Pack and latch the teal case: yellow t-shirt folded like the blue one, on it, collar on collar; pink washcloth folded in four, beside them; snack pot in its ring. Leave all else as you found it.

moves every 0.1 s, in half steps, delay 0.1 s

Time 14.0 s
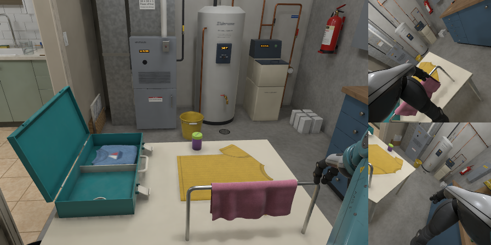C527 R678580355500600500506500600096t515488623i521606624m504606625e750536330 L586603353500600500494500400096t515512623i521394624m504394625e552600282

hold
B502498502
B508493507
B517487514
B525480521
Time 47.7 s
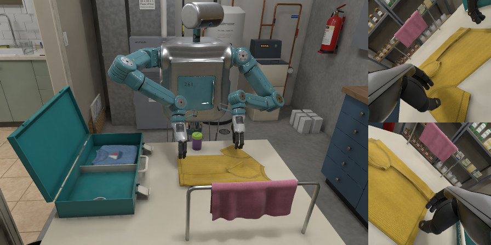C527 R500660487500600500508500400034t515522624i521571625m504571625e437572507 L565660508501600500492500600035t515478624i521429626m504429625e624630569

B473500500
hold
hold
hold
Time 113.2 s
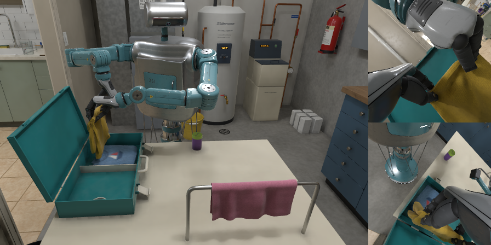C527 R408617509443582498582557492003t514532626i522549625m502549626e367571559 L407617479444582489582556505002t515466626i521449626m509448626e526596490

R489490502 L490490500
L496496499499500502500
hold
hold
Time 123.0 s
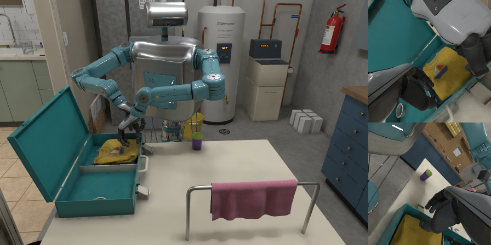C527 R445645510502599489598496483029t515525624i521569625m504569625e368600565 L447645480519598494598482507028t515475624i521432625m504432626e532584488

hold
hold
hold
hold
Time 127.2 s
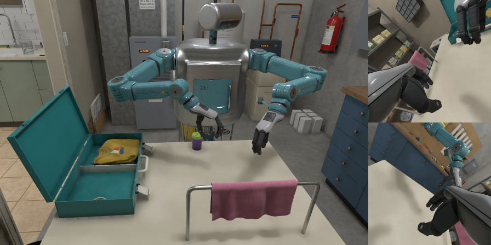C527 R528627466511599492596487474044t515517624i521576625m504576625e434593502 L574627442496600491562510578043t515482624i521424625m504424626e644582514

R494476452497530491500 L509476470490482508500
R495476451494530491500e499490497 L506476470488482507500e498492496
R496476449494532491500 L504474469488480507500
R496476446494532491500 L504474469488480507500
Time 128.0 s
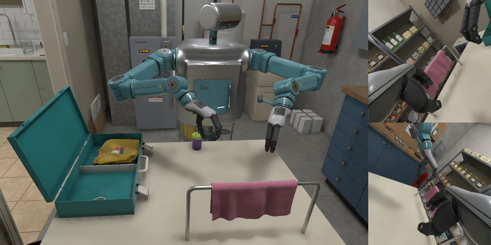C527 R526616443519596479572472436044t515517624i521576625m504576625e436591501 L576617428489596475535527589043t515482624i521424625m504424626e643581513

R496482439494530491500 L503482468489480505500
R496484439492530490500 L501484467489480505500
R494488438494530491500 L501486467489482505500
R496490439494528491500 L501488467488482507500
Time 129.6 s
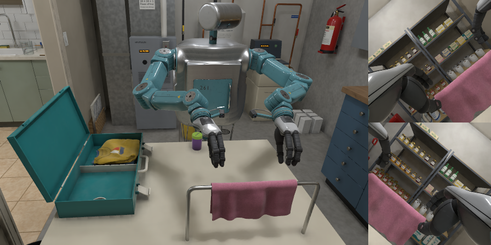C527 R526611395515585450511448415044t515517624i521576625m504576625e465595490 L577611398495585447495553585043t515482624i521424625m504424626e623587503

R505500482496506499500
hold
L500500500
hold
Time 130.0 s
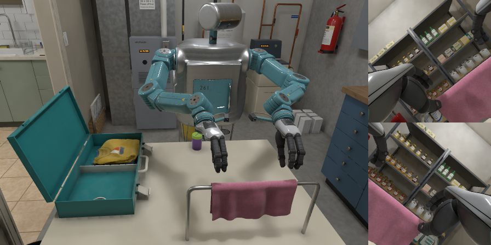C527 R528611390513584447507446416044t515517624i521576625m504576625e470595489 L577611395496584445493555584043t515482624i521424625m504424626e620587502

R498502499
hold
hold
L497500501
hold
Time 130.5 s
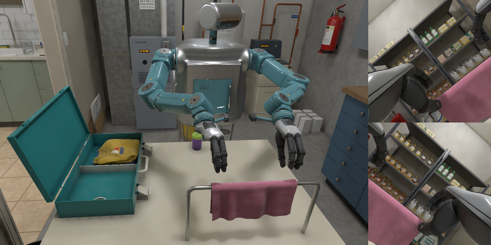C527 R527611390513584447507446416044t515517624i521576625m504576625e470595489 L577611395496583445493555584043t515482624i521424625m504424626e620587502

hold
hold
R501504496 L502506497
R500510493 L503512492
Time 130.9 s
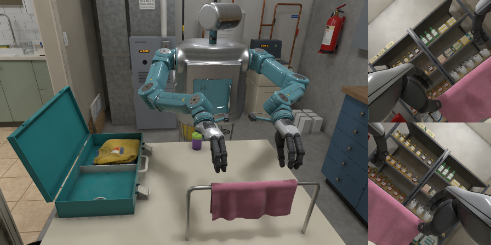C527 R527611390513584447507446416044t515517624i521576625m504576625e470595489 L577611395496583445493555583043t515482624i521424625m504424626e620587501

R502516489 L501516488
R503520488 L501518488
R503522488 L501522488
R503524488 L502524487
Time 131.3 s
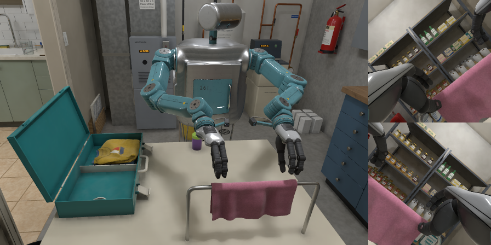C527 R528615388513584447507446416044t515517624i521576625m504576625e472595489 L577615392496584445493555584043t515482624i521424625m504424626e618588501

R502524487 L503524485
R503522485 L502522487
R502522487 L503520488
R502520489 L503520488
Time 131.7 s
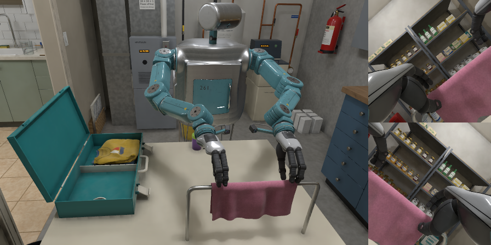C527 R528620385513584447507446416044t515517624i521576625m504576625e476596489 L578620389496584445493554584043t515482624i521424625m504424626e614590500

R501518491 L501518488
R501514491 L500514493
L501508496
R501502498 L501502498
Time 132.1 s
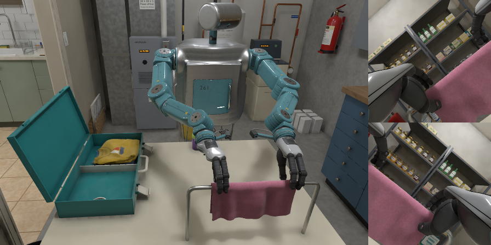C527 R529623383513584447507446416044t515517624i521576625m504576625e480596490 L578623387496584445493555584043t515482624i521424625m504424626e610591500

hold
hold
hold
Rt500505500i500496500m500496500 Lt500495500i500504500m500505500
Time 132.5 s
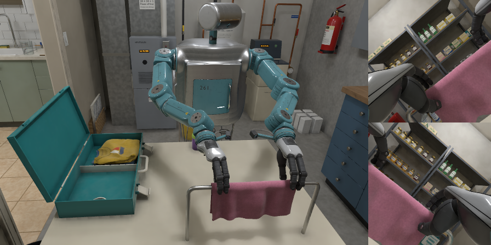C527 R529623383513584447507446416044t515517624i521576625m504576625e480596490 L578623387496583445493555584043t515482624i521424625m504424626e610591500

Rt500506500i500495500m500495500 Lt500494500i500505500m500506500
Rm500495500 Lt500494500i500505500m500506500
Rt500504500i500495500m500495500 Lt500495500i500505500m500506500
Rt500504500i500495500m500495500 Lt500496500i500505500m500506500
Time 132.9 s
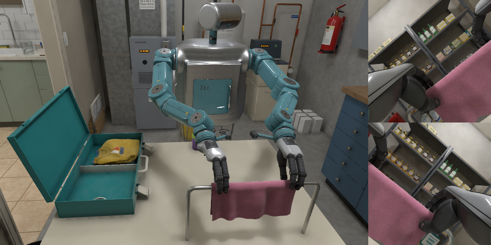C527 R529623383513584447507446416033t515523624i521571625m504571625e480596490 L578623387496583445493555583031t515476624i521430625m504431626e610591500

Ri500495500m500495500 Lt500496500i500505500m500506500
Rt500504500i500495500m500495500 Lt500496500i500505500m500506500
Rt500504500i500495500m500495500 Lt500495500i500505500m500506500
Rt500504500i500495500m500495500 Lt500495500i500506500m500506500
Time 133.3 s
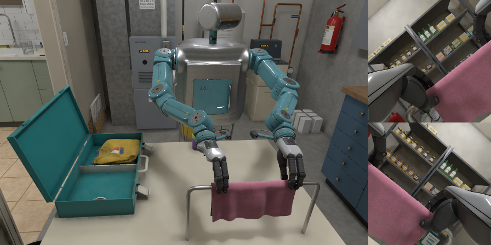C527 R529623383513584447507446416023t515527624i521565625m504564625e480596490 L578623387496583445493555583020t515472625i521436626m504439626e610591500

Rt500504500i500495500m500495500 Lt500495500i500506500m500506500
Rt500505500i500495500m500495500 Lt500494500i500506500m500506500
Rt500505500i500495500m500495500 Lt500493500i500507500m500507499
Rt500506500i500494500m500494500 Lt500497499i500508499m500508498
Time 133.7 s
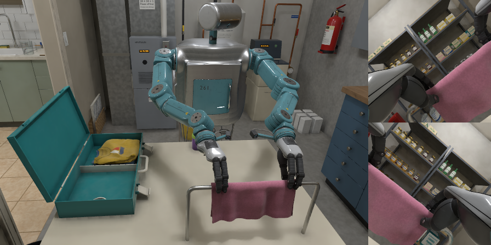C527 R529623383513584447507446416016t515529625i521560626m504559626e480596490 L578623387496583445493555583014t515470626i521440627m504442627e610591500

Rt500507499i500493499m500494499 Lt500493498i500505498m500505497
Rt500503499i500492499m500493499 L500504500t501488497i500508497m500507497
Ri500497499m500492499 Lt501483496i499510497m500508497
Rt500508498i499495498m500497498 Lt501482496i499511497m500508497
Rt501513497i499493497m500496497
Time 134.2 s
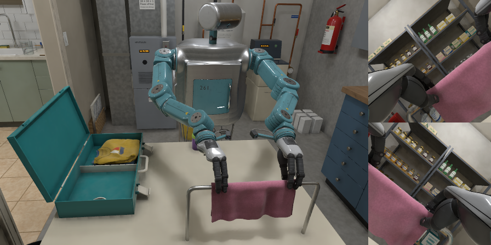C527 R529623383513584447507446416013t515528625i522558627m504556627e480596489 L578623387496583445493555583013t515470625i521441627m504443627e610591500

Rt501516496i499490497m500495497 Lt501483495
Rt501516496i499490497 Li499512496
hold
hold
Rm501494497
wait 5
R500498500 L502502501
R499496502 L501500503
R499494502 L501498503
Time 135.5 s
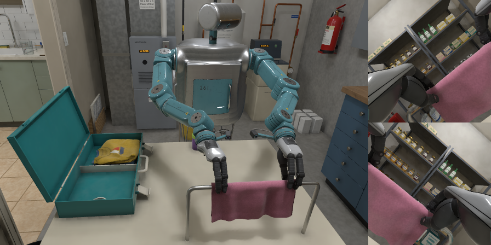C527 R529623383513584447507446416012t515530625i521557626m504556627e480596490 L578623387496583445493555583013t515469626i521441627m503443627e610591500

R499494504 L501496503
R499492504 L501496506
R499490504 L501494506
R498488506 L501492506
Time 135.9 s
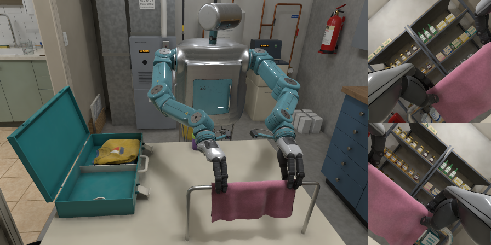C527 R529623383513584447507446416012t515531625i521558626m504557627e479597490 L578623387496584445493554584013t515469626i521441627m503443627e611591500

L500490507
R497486508i499489496 L502490508
R499484509498500499500 L500488510m501509496
R499484509 L500486510
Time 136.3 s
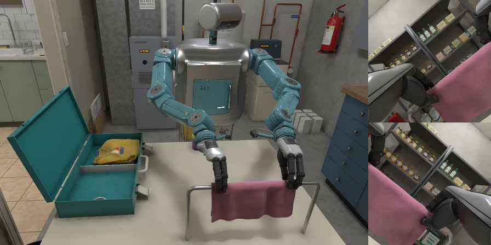C527 R529623383513584447507446416012t515530625i521558626m504557627e478597490 L578623387496584445493554584013t515469626i521441627m503443627e611591500

R498482511 L500486510
R498480511 L500484510
R499480512 L501482513
R499480512
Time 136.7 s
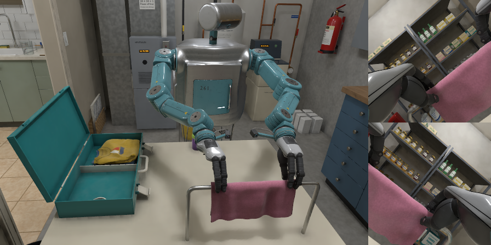C527 R528623383513584447507446416013t515530625i521558627m504558627e477597490 L578622388496584446493554584013t515469626i521440627m503442628e612591500

R499480512 L499482512
R499480512 L499484512
R499480512t501517495 L499484512
R500486510
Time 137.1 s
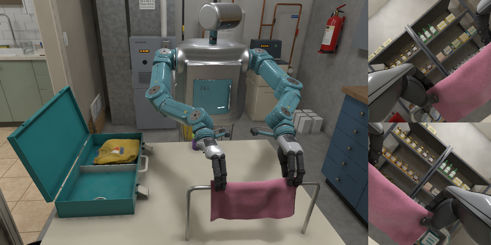C527 R528621384513584447507446416015t515529626i521558627m504559627e477597490 L579621389496584445493554584013t515470626i521442626m503441628e613591501

R500502500 L500502500
R501502498 L499500497
R501498503t501511497 L502498501
R499498502 L502498501
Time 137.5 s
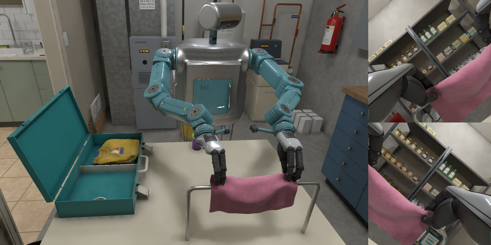C527 R528619386513583447507445417003t515535624i521553625m504553625e475597490 L578619390496583445493555583003t515464624i521446625m504447626e614590501

R500496500 L502496501
R499496502 L501496503
R499494502 L501494503
R499496502
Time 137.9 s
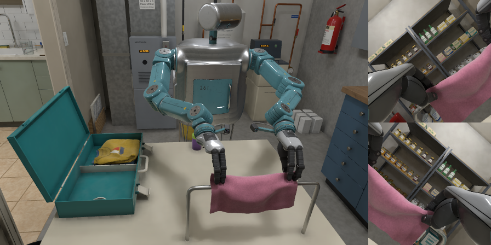C527 R528618386513583447507445417003t515535624i521553625m504553625e475597490 L579618390496584445493555584003t515464624i521446625m504447626e615590501

R501496503 L499496502
R501496503 L499496502
R499496502m500497499e494492498 L501494503
R499496502 L501494503
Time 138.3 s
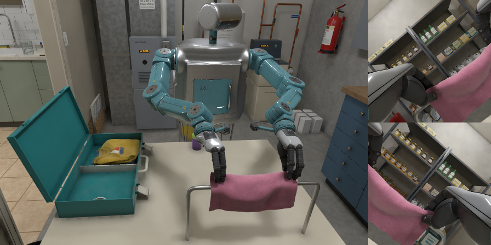C527 R528618387513583447507445416003t515536624i521553625m504553625e474597490 L579618391496584445493555584003t515464624i521446625m504446626e616590501

R501496503
R501498503 L499498502
hold
hold
